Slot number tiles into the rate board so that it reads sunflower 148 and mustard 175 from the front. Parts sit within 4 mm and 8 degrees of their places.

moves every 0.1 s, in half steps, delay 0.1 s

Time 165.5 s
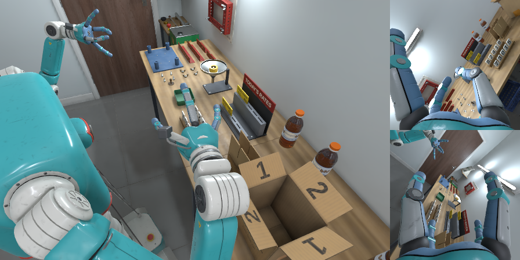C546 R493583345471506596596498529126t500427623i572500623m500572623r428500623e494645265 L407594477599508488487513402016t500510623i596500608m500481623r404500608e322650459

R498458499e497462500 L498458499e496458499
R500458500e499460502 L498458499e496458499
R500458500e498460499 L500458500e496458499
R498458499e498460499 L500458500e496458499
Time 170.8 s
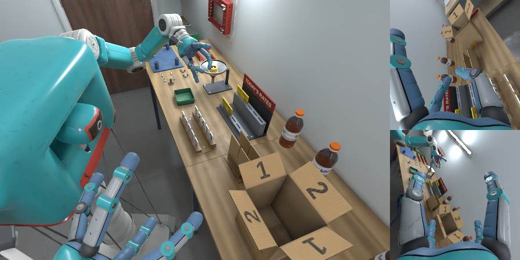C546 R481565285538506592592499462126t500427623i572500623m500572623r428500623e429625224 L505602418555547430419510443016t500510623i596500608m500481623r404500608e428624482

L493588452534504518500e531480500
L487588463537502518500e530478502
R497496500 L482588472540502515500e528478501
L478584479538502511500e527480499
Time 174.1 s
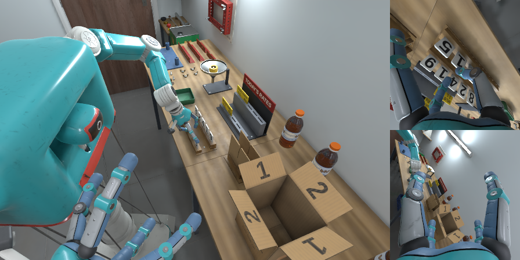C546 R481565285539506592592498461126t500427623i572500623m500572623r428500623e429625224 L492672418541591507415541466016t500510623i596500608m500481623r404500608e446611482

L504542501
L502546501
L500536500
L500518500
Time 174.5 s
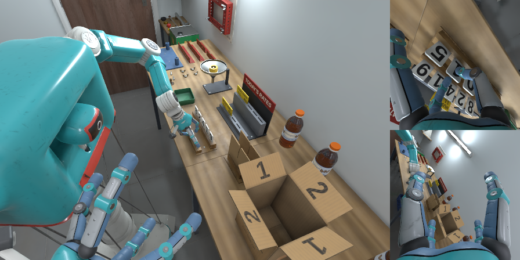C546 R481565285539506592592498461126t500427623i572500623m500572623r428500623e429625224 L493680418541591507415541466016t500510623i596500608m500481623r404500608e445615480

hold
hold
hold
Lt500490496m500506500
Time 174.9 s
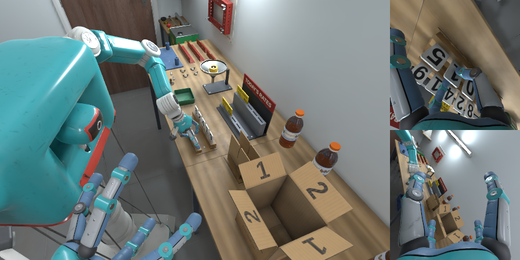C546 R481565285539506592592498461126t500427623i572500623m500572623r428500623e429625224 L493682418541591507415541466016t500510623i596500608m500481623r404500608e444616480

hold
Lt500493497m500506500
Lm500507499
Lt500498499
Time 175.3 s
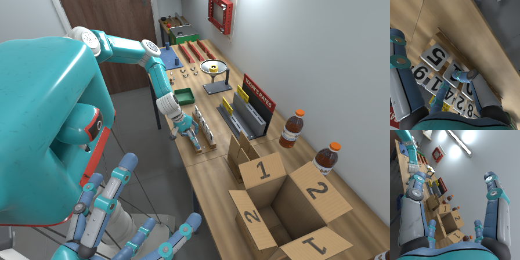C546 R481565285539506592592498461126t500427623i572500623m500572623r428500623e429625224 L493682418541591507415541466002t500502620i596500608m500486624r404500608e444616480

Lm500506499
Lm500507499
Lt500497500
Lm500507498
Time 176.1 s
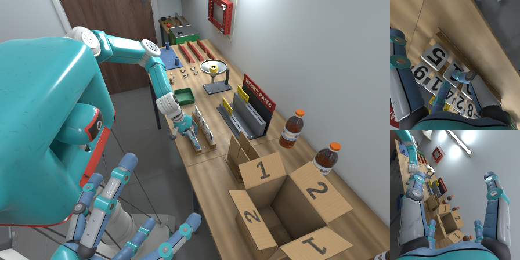C546 R481565285539506592592498461126t500427623i572500623m500572623r428500623e429625224 L493682418541591507415541466000t500501621i596500608m500488626r404500608e444616480

L500432500500498500500
L503410500
L512404505
L542426522
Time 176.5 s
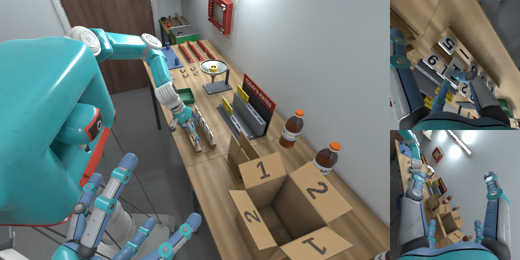C546 R481565285539506592592498461126t500427623i572500623m500572623r428500623e429625224 L493667418541591507416541465000t500502622i596500608m500488626r404500608e446610482

L571460540
L588484548
L592496549
L590498548501500498500
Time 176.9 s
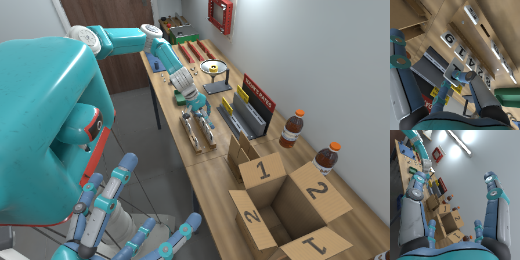C546 R481565285539506592592498461126t500427623i572500623m500572623r428500623e429625224 L509660427540591507415540465000t500502622i596500608m500488626r404500608e449601484

L590492548
L592488549
L591488551
L589488549501500498500
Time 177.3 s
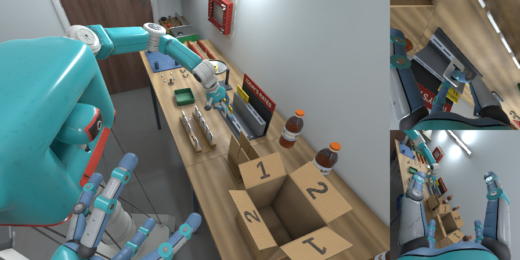C546 R481565285539506592592498461126t500427623i572500623m500572623r428500623e429625224 L530659438541591508416541465000t500502622i596500608m500488626r404500608e454598481

L589488549
L589488549
L586490550
L570498541
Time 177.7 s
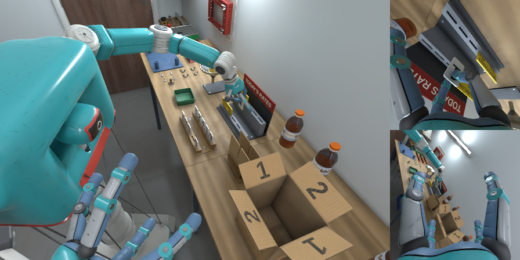C546 R481565285539506592592498461126t500427623i572500623m500572623r428500623e429625224 L551657448541591508416541466000t500502622i596500608m500488626r404500608e462597474

L551506530
L527512518
L509512508
L500508503
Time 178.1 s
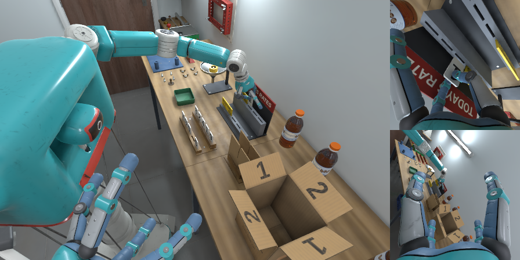C546 R481565285539506592592498461126t500427623i572500623m500572623r428500623e429625224 L561659453541591508416541466000t500502622i596500608m500488626r404500608e469597466

hold
hold
hold
L499498502
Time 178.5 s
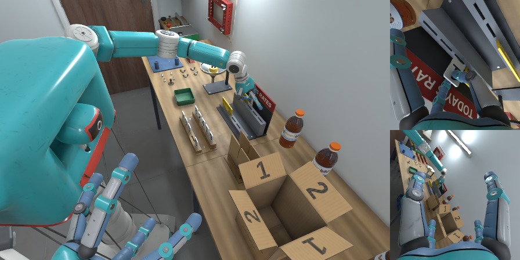C546 R481565285539506592592498461126t500427623i572500623m500572623r428500623e429625224 L561660453541591508416542466000t500502622i596500608m500488626r404500608e469598465

hold
hold
L501500498499500502500
L503502500497500503500
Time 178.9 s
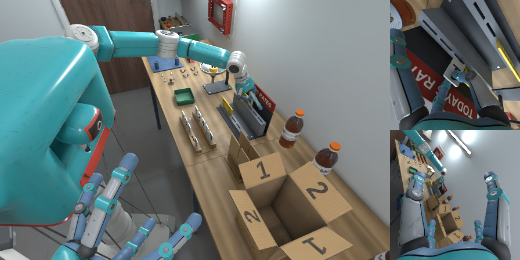C546 R481565285539506592592498461126t500427623i572500623m500572623r428500623e429625224 L561660454541591508416541466000t500502622i596500608m500488626r404500608e469598465

L503502500499500504500
L503502500499500504500
hold
hold
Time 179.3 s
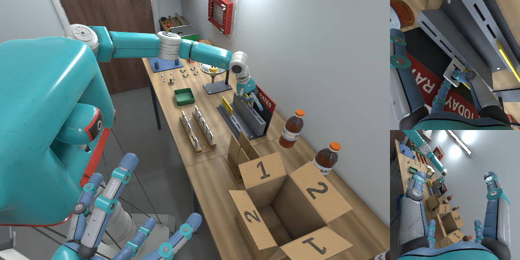C546 R481565285539506592592498461126t500427623i572500623m500572623r428500623e429625224 L562661453538592507414538465000t500502622i596500608m500488626r404500608e471599463

L499496502
hold
hold
hold
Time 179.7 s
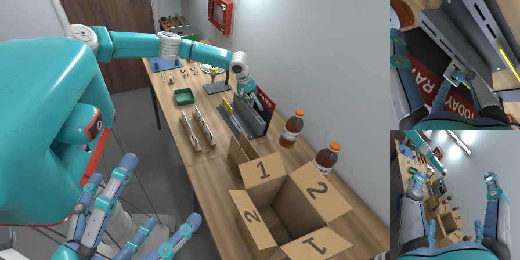C546 R481565285539506592592498461126t500427623i572500623m500572623r428500623e429625224 L562661454538592507414538465000t500502622i596500608m500488626r404500608e471598462

hold
L498500499500502503500
L500502500
L500504500500500500500
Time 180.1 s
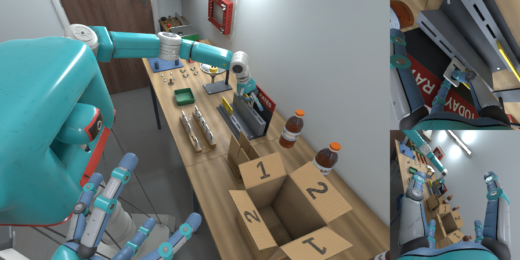C546 R481565285539506592592498461126t500427623i572500623m500572623r428500623e429625224 L562661453537593507414537466000t500502622i596500608m500488626r404500608e471598462

L497508500
L496510499
L497510500
L499494502
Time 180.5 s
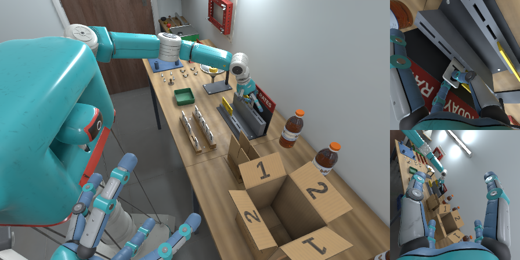C546 R481564285539506592592498461126t500427623i572500623m500572623r428500623e429625224 L562663453538592507414538466000t500501621i596500608m500488626r404500608e471599461

hold
hold
hold
hold
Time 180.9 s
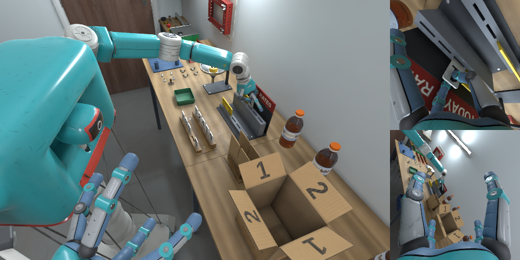C546 R481565285539506592592498461126t500427623i572500623m500572623r428500623e429625224 L562662454538592507414537466000t500501621i596500608m500488626r404500608e471599461

hold
L498496499500500503500
L497496497
L497496497500500503500
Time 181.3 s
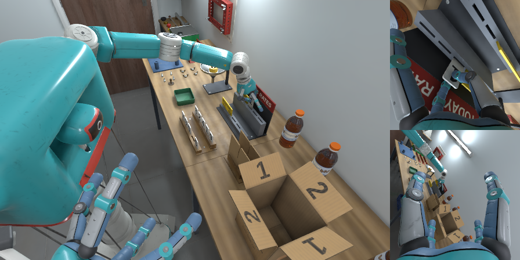C546 R481565285539506592592498461126t500427623i572500623m500572623r428500623e429625224 L562662454537593507414537466000t500501621i596500608m500488626r404500608e472599461

hold
hold
hold
hold
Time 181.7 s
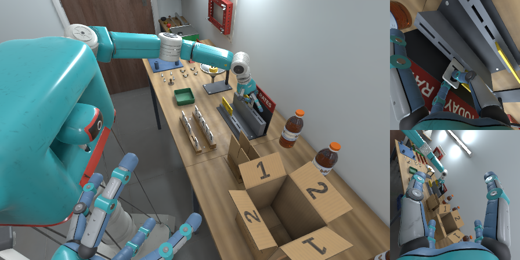C546 R481565285539506592592498461126t500427623i572500623m500572623r428500623e429625224 L562662453535593507413536466000t500501621i596500608m500488626r404500608e472599460

hold
hold
hold
L499498502499500502500
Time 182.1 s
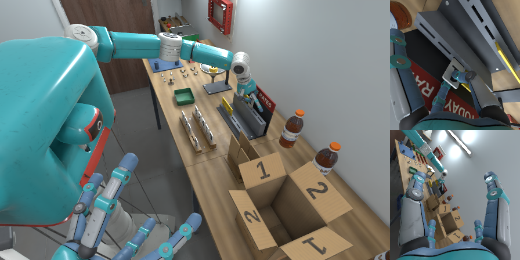C546 R481565285539506592592498461126t500427623i572500623m500572623r428500623e429625224 L562662453536593507413536466000t500501621i596500608m500488626r404500608e472599460

L499502502
L500504500
L499506502
L497508500
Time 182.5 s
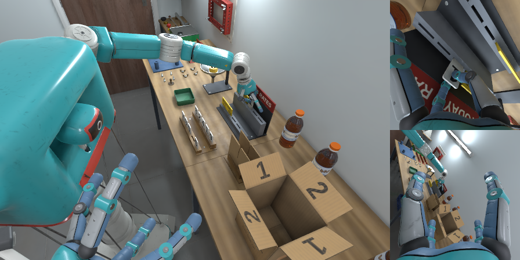C546 R481565285539506592592498461126t500427623i572500623m500572623r428500623e429625224 L562663453535594506413535465000t500501621i596500608m500488626r404500608e473599460

L497508500
L498508499
L498508499
L497508500
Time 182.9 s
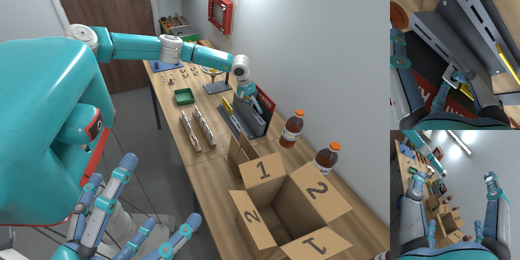C546 R481565285539506592592498461126t500427623i572500623m500572623r428500623e429625224 L562665453535594506413535465000t500501621i596500608m500488626r404500608e473600459

L499504502
hold
hold
Lt500504500m500495500
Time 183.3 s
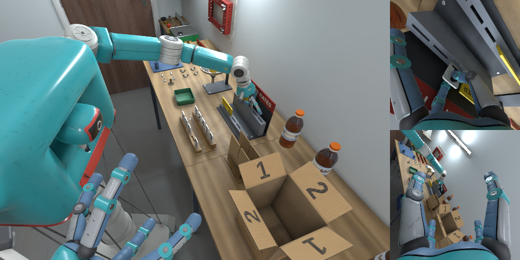C546 R481565285539506592592498461126t500427623i572500623m500572623r428500623e429625224 L562667453535593506413535466000t500501621i596500608m500488626r404500608e473601458

L497498500t500507500m500494500
Lt500509500m500494500
Lt500505501m500496500
Lt500502502m500499499
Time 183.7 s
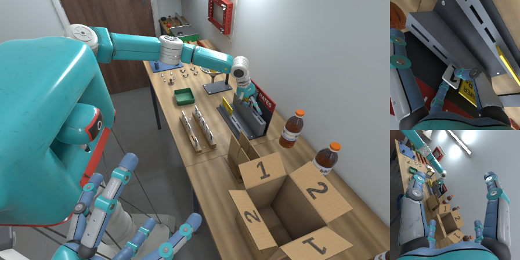C546 R481565285539506592592498461126t500427623i572500623m500572623r428500623e429625224 L562667453535594506413535465012t500508621i596500608m500483626r404500608e473601458

Lm500500498
Lt500500501
hold
hold
